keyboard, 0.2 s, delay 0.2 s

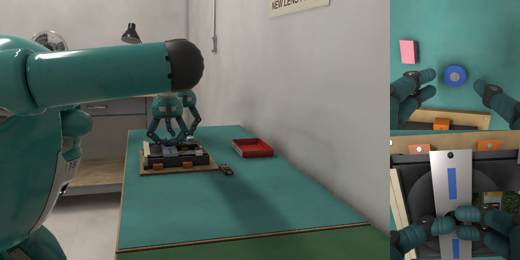R -78 277 862, 1 100 0, 98 -1 18, 0, tips 0 -8 126, 12 8 127, -12 9 127. L -45 279 1038, -5 100 0, 98 5 17, 46, tips 0 32 145, 12 -31 147, -12 -31 147. Base. Camera 324, 0 26 97, 100 0 0

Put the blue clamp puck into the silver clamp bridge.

R> a1 r5 s1 z30
